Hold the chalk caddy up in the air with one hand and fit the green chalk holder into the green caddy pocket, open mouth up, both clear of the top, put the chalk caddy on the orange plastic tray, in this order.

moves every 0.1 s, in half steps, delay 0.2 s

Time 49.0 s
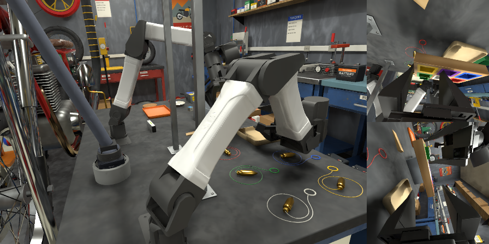C519 R561559429462500592510401504066 L530556450525583451590499544060

L445462591499460486500
L443470592499460486500
L443478592498460487500
L444484590500458488500
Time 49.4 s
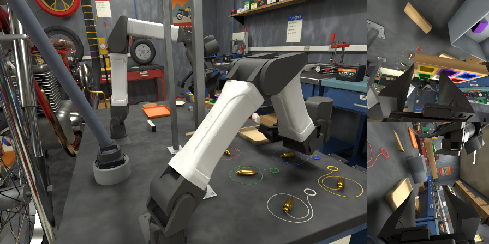C519 R562559428462500592510401504066 L518551467540582459575496566060

L445486591500458488500
L443486592502458488500
L440488593502460488500
L435492594502460488500
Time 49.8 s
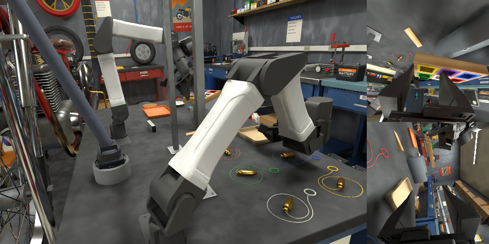C519 R562559428462500592510401504066 L505551484551581472554495584060

L435496597503458490500
L435500597503456490500
L437506593504458493500
L435514590504458493500
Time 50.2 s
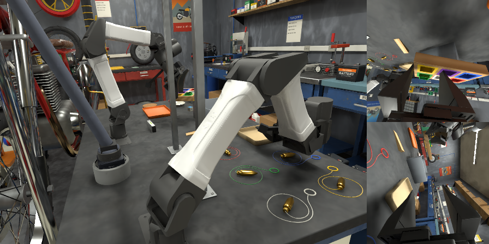C519 R562559428462500592510401504066 L490552501558580487528495596060

L435522590504460493500
L437528591503460495500
L438532592505462496500
L442536589504464497500
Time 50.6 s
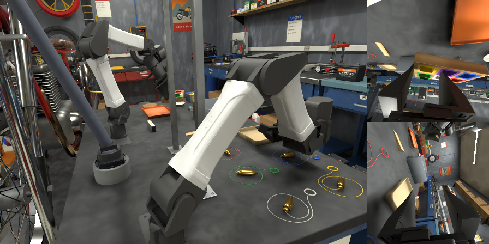C519 R562559428462500592510401504066 L476559517559581503499497600060

L440536584504466497500
L444532577504470497500
L456522563505476498500
L473514549505484498500
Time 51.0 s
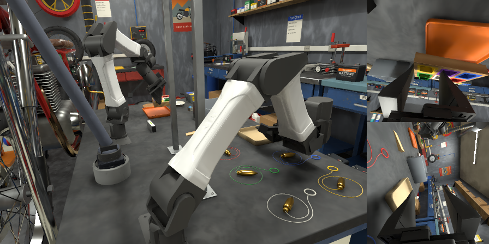C519 R562559428462500592510401504066 L463567531555582515476499597060

L489504533
L500496521506498497500
hold
L503490515
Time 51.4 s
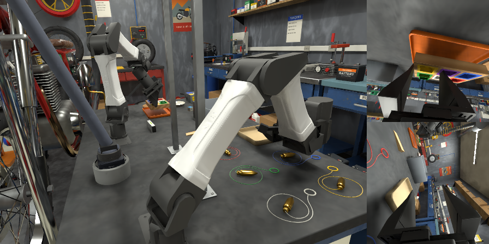C519 R562559428462500592510401504066 L459570535553582518469499595060

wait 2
L505496516
L504502518
L503512515
L503520515508500498500
L503524515
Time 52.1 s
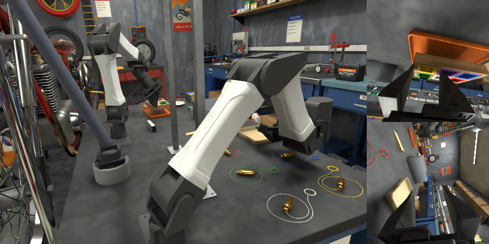C519 R562559428462500592510401504066 L459572535553582519468499595060

L501524519
L504522518
L505518516
L506510515
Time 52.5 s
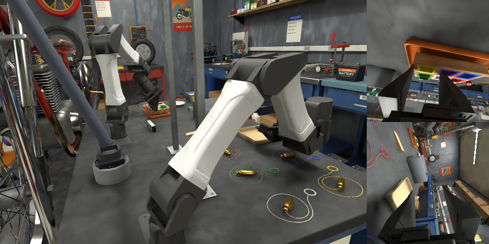C519 R562559428462500592510401504066 L459578536553583519468499595060

L503506515508502498514
hold
hold
hold
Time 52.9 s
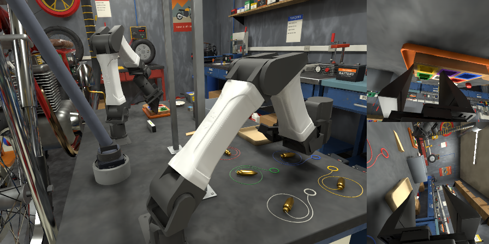C519 R562559428462500592510401504066 L459580537553582520468497595074

hold
hold
L500494500
L499480497
L498458492500500500500
